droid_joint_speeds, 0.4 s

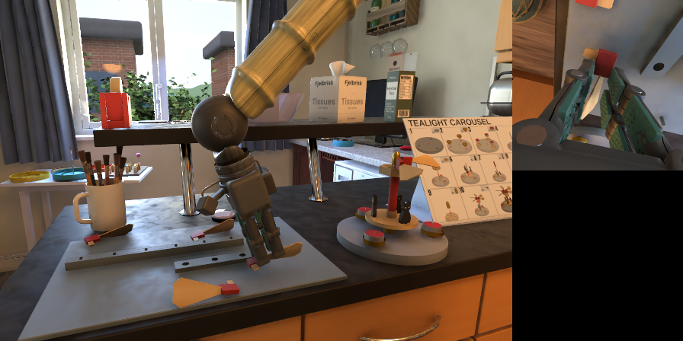R joints 126 20 33 110 116 63 -3, 661 -172 60, -14 -30 -94, 90 -43 1, 19. Torso joints 712. Base. Camera 293 206 311, 70 -68 -21, -69 -72 0

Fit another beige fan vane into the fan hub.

[0.11, 0.16, 0.09, 0.18, -0.77, -0.70, -0.19, 1.00, 0.000, 0.000, 0.000, 0.000]
